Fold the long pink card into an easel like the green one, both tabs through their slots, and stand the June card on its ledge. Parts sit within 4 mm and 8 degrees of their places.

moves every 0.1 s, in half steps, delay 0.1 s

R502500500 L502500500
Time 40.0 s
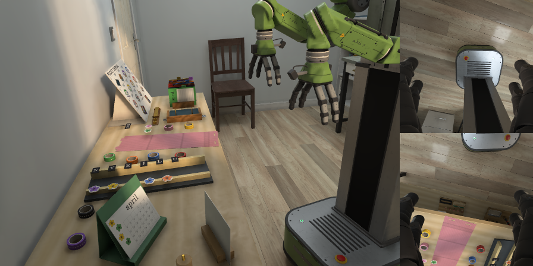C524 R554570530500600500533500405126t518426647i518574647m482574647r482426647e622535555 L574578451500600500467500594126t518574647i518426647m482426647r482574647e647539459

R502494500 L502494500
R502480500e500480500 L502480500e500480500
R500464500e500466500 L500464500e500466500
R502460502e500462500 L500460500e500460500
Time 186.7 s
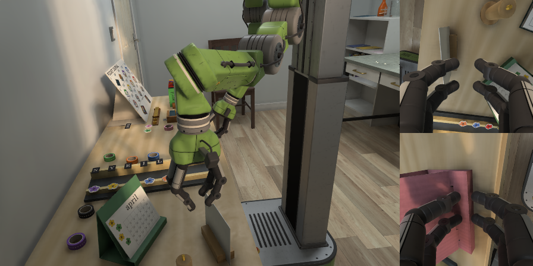C524 R499622523447585495585553508014t519485647i518515647m482514647r482486647e560551596 L487589369497600499406496465020t519518647i518482647m482482647r482518647e532531434

hold
L500498502
hold
hold
hold
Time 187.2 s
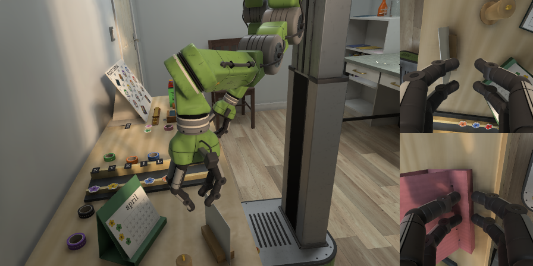C524 R499622523447585495585553508014t519485647i518515647m482515647r482486647e560551596 L487589369497600499406496465020t519518647i518482647m482482647r482518647e532531434

R514490504500498500500 L516504512
R528480506500494500500t500498500i500502500m500503500r500497500 L530512522500502500500
R540474510500494500500t500495500i500505500m500506500r500494500 L542522532
R546474513m500505500 L544528532500502500500
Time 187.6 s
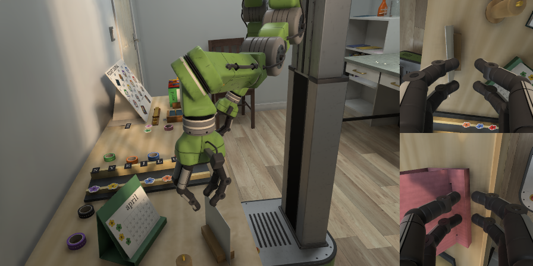C524 R504619524448585494584553510017t519483647i518516647m482517647r482484647e558550600 L492592372497600499406496466020t519518647i518482647m482482647r482518647e535534438

R560474517500502498500i500504500 L532536524
R570472517500506496500 L514538510
R568474517500508494500 L504538502
R556480513 L500536500t500496500i500503500m500504500r500497500
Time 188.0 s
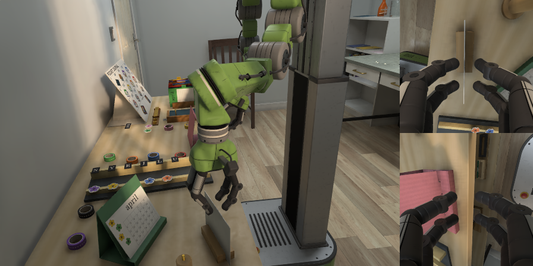C524 R517613527449586495586551507024t519480647i518520647m482520647r482480647e550547606 L496599375497600499406497467020t519518647i518482647m482482647r482518647e538537442

R534488508502504498500 L500524500t500494500i500506500m500506500r500494500
L502510502t500494500
L502502502t500494500i500506500m500506500r500494500
Lt500494500i500506500m500506500r500494500
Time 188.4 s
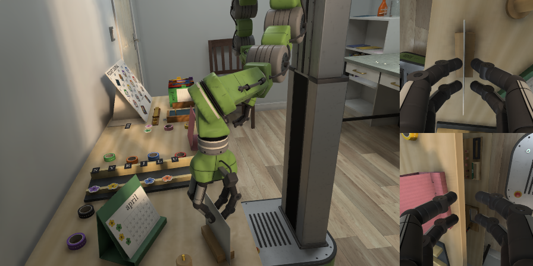C524 R521612528450586497586550506024t519480647i518520647m482520647r482480647e546546606 L496603375497600499406497467009t519512647i518487647m482487647r482513647e538538442

Lt500494500i500506500m500506500r500494500
Lt500494500i500506500m500506500r500494500
Lt500496498i500505498m500505498r500495498
Lt500491495i500513494m500513494r500488494
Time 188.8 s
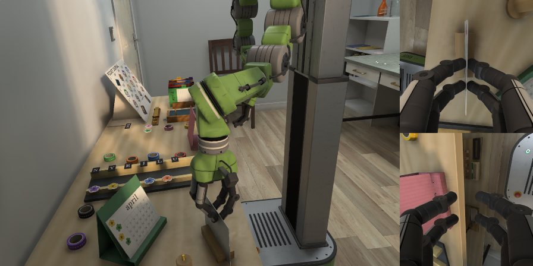C524 R521612528450586497586550506024t519480647i518520647m482520647r482480647e546546606 L496603375497600499406497467000t519507648i518492648m482492648r482508647e538539442

L502496502t500486492i500521488m500520488r500481489
L502476502t500484491i500522487m500522487r500479488
L502454502t500485492m500521488
L502436502
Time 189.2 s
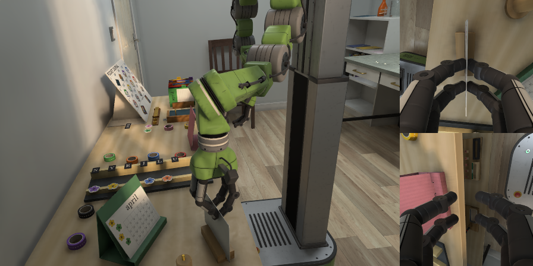C524 R521612528450586497586550506024t519480647i518520647m482520647r482480647e546546606 L496600375497600499406496466000t519505646i518494646m482494646r482506646e538538442

L502426508500502500500
L500412516500504502500
L496404528498506504500
L485404546498506504500
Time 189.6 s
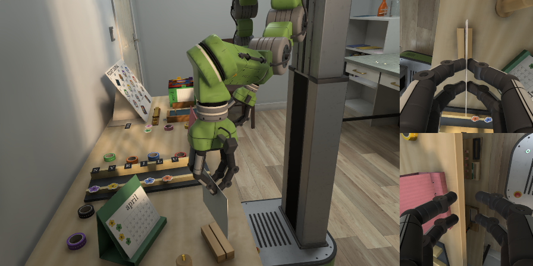C524 R521612528450586497586550506024t519480647i518520647m482520647r482480647e546546606 L496584377495600498405495468000t519505646i518494646m482494646r482506646e539534443

L473414564500508504500
L457436580500508506500
L445458589500506506500
L437478593500506504500
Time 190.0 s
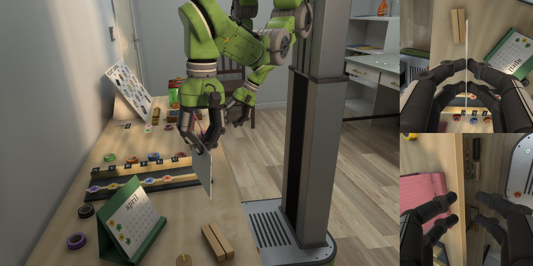C524 R521612528450586497586550506024t519480647i518520647m482520647r482480647e546547606 L488568393491600497404490473000t519505646i518494646m482494646r482506646e540529452

L433488593500506504500
L433496595500506504500
L433498595500504506500
L437496597500504506500
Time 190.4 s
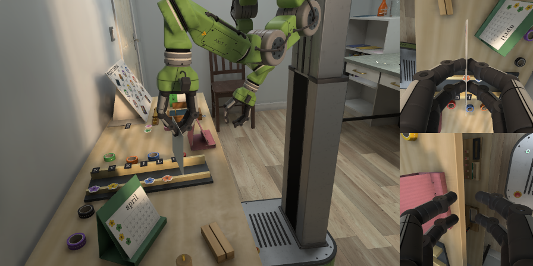C524 R521612528450586497586550506024t519480647i518520647m482520647r482480647e546546606 L475566410489599496403488477000t519505646i518494646m482494646r482506646e539530457

L443496599502504504500
L451496603502506504500
L459498606500506504500
L475498610500504504500
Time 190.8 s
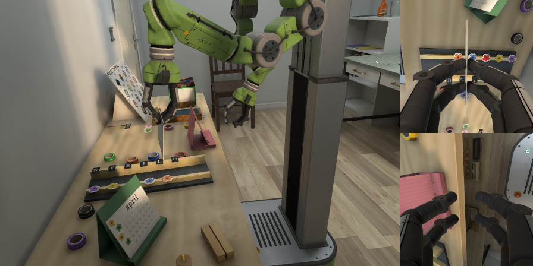C524 R521612528450586497586550506024t519480647i518520647m482520647r482480647e546546606 L463566433486599496403485481000t519505646i518494646m482494646r482506646e538533464

Re500502500 L487496612500504504500e518502530
L503496614502504502500
L515496612502504502500
L529498610
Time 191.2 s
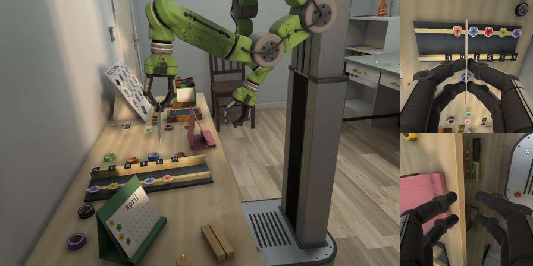C524 R521612528450586497586550506024t519480647i518520647m482520647r482480647e546547606 L462565457484599496403483483000t519505646i518494646m482494646r482506646e542534469

L539498606502502500500
L549498601502502498500
L555498601
L559498599502502498500
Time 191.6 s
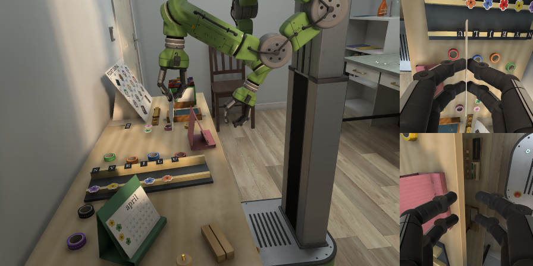C524 R521612528450586497586550506024t519480647i518520647m482520647r482480647e546547606 L471565478484599496403483484000t519505646i518494646m482494646r482506646e551535472

L561500597
L561500597502502498500
L559500599
L557504597502502496500
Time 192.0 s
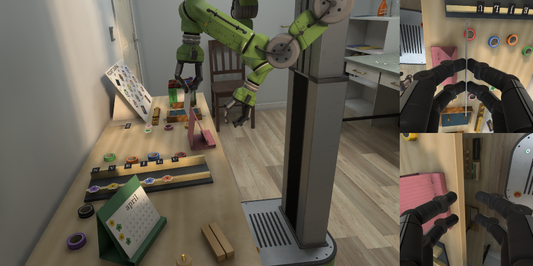C524 R521612528450586497586550506024t519480647i518520647m482520647r482480647e546547606 L482565496484599496402484485000t519505646i518494646m482494646r482506646e556535472

Re500502500 L555510593502502494500e500494498
L549530579504502492500e498502502
Re502498502 L541552562504502490500
L524574536504502486500
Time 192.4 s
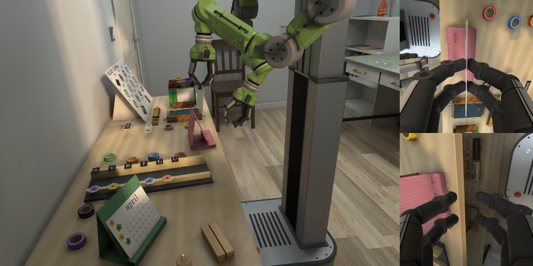C524 R521612528450586497586550506024t519480647i518520647m482520647r482480647e546547606 L494571515489599497402488486000t519505646i518494646m482494646r482506646e556536471

L512584516504500484500
L506592502504500484500
L504588500504500486500
L504576498504500488500
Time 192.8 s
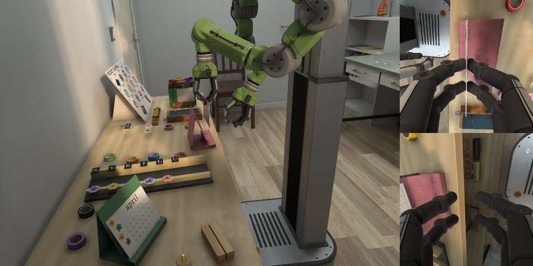C524 R521612528450586497586550506024t519480647i518520647m482520647r482480647e546547606 L496587517499600499401498487000t519505646i518494646m482494646r482506646e556542472

L504560498502500490500
L502534498502500494500
L502512500
hold
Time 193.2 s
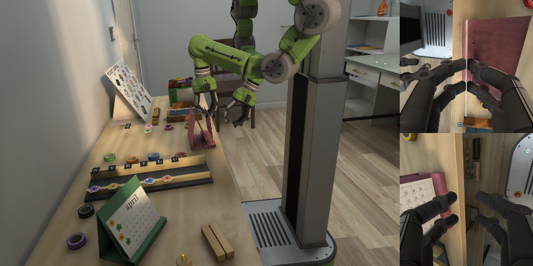C524 R521612528450586497586550506024t519480647i518520647m482520647r482480647e546547606 L496597517505600500401505486000t519505646i518494646m482494646r482506646e555547473

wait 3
L500498498
hold
hold
L502500498
hold
hold
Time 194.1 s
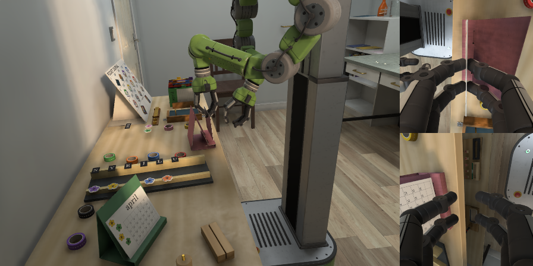C524 R521612528450586497586550506024t519480647i518520647m482520647r482480647e546547606 L496597517505600501401505486000t519505646i518494646m482494646r482506646e555547472

L500504500500500502500
L498508500498502504500
L498510500
L500510500500500502500
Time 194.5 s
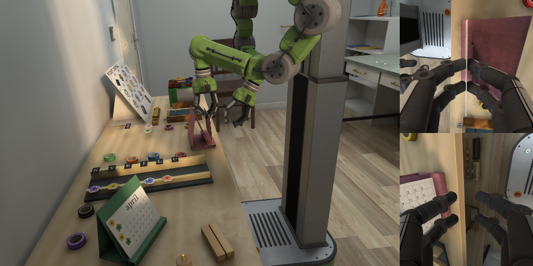C524 R521612528450586497586550506024t519480647i518520647m482520647r482480647e546547606 L496599517503600500401503487000t519505646i518494646m482494646r482506646e555547472

L502510500
L502508498500500502500t500489494i500517491m500515492r500485492
L502506498500500504500t500496499i500506498m500505498r500495498
L502504500500500506500t500501500i500499500m500499500r500501500
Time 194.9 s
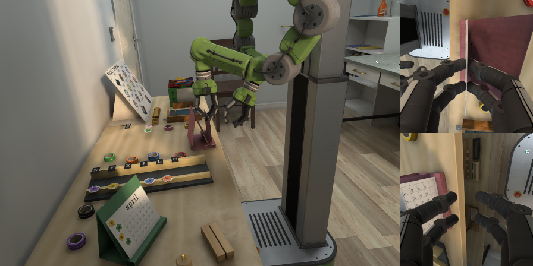C524 R521612528450586497586550506024t519480647i518520647m482520647r482480647e546547606 L496600517502600500401502487000t519506646i518494646m482494646r482506646e556548472

L502502500498500512500t500501500i500499500m500499500r500501500
L502502500498500516500t500502500i500498500m500498500r500502500
L500502500498500518500t500502500i500498500m500498500r500502500
L500502498498500520500t500506500i500495500m500495500r500505500
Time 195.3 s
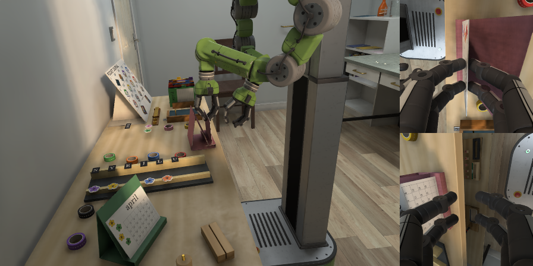C524 R521612528450586497586550506024t519480647i518520647m482520647r482480647e546547606 L496601517492600499401492487001t519508647i518491647m482492646r482509646e559549469

L498500498496500524500i500495500m500495500r500505500
L498500498496500526500
L496500500496500528500
L496502498496500528500
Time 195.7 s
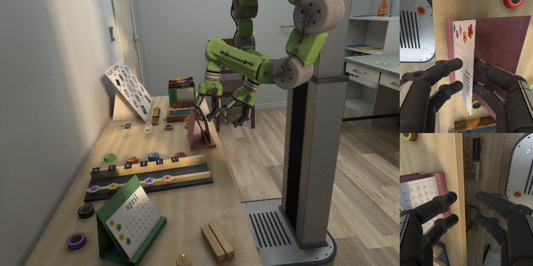C524 R521612528450586497586550506024t519480647i518520647m482520647r482480647e546547606 L495601517474597496404474488011t519513647i518487647m482487646r482513646e563550464

L494500498496502524500m500499500
L492498498498502520500
L490492498500500514500
L490486498500500508500
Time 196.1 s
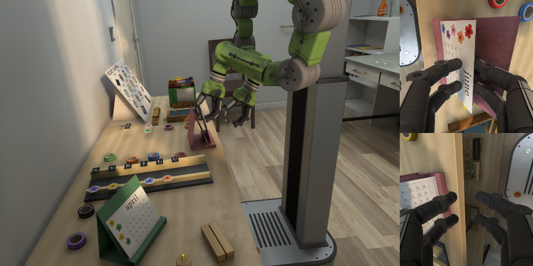C524 R521612528450586497586550506024t519480647i518520647m482520647r482480647e546547606 L492600517460592495409460489011t519513647i518486647m482486646r482514646e565551460

L492476498498500506500
L494468498t500503500i500497500m500497500r500503500
L496460496500500500500t500509500i500491500m500492500r500509500
L502454492t500514500i500486500m500486500r500514500
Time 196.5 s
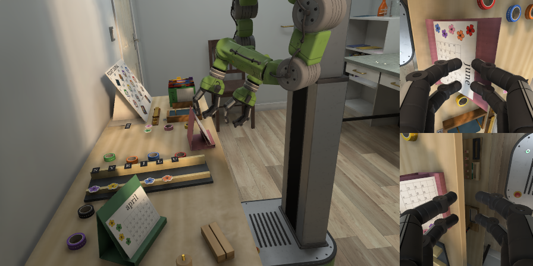C524 R521612528450586497586550506024t519480647i518520647m482520647r482480647e546547606 L491594516458591494410458489017t519517647i518484647m482484646r482516646e565550461

L504444486500500494500t500517500i500483500m500483500r500517500
L506438482500500492500t500517500i500482500m500482500r500518500
L508436480502500492500
L508442482502500492500
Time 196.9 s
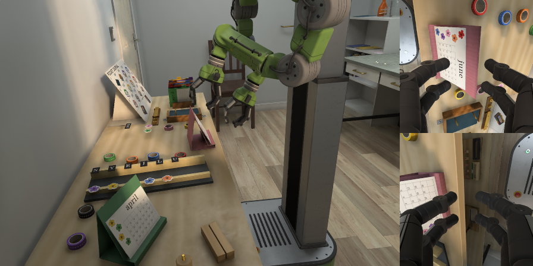C524 R521612528450586497586550506024t519480647i518520647m482520647r482480647e546547606 L492584514462592495408461489052t519534647i518467647m482467646r482533646e565547461

L506454484500498492500i500497500
L504468490
L502484494
hold
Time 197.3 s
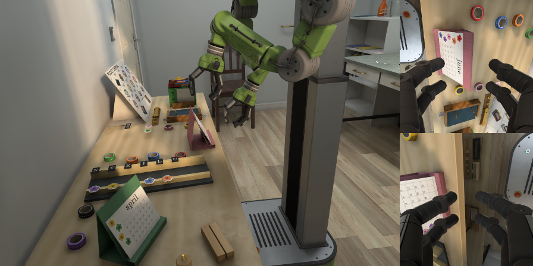C524 R521612528450586497586550506024t519480647i518520647m482520647r482480647e546547606 L493575511465594495407465488060t519538647i518462647m482462646r482538646e565544462

L500500500500500500500
hold
hold
hold
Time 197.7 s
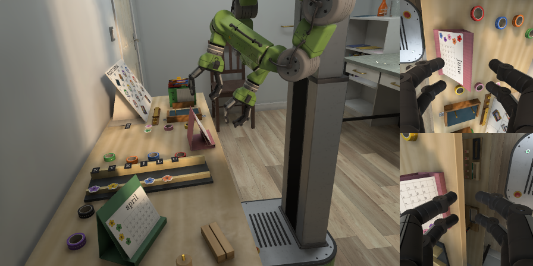C524 R521612528450586497586550506024t519480647i518520647m482520647r482480647e546547606 L493575511466594495407465488060t519538647i518462647m482462646r482538646e565544463

hold
hold
hold
hold
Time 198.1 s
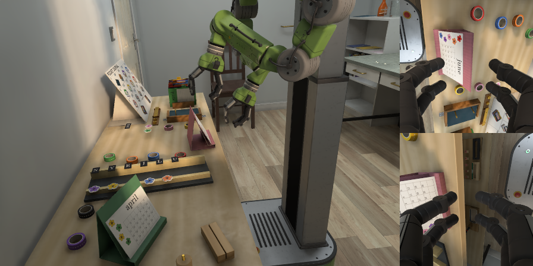C524 R521612528450586497586550506024t519480647i518520647m482520647r482480647e546547606 L493575511466594495407465488060t519538647i518462647m482462646r482538646e565544463

done
